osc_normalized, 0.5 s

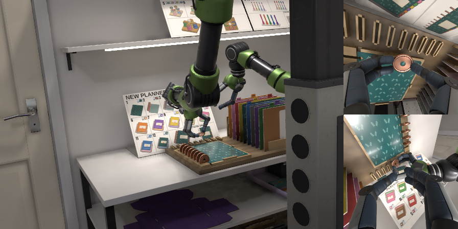R 541 -28 992, 31 55 -78, 8 80 59, 15, tips 0 -17 145, 12 16 147, -12 16 147. L 606 38 854, -1 -22 -98, 20 -96 21, 31, tips 0 27 129, 12 -21 130, -12 -21 130. Base. Camera -832 767 1295, 90 -38 -21, -40 -91 -8

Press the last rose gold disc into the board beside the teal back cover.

[-0.051, 0.072, -0.050, 0.325, 0.174, -0.444, 0.76, 0.000, 0.000, 0.000, 0.000, 0.000, 0.000, 0.000, 0.000, 0.000, -0.083, 0.031, 0.065, -0.189, 0.032, 0.135, 0.75, 0.000, 0.000, 0.000, 0.000, 0.000, 0.000, 0.000, 0.000, 0.000, 0.000, 0.000, 0.000]
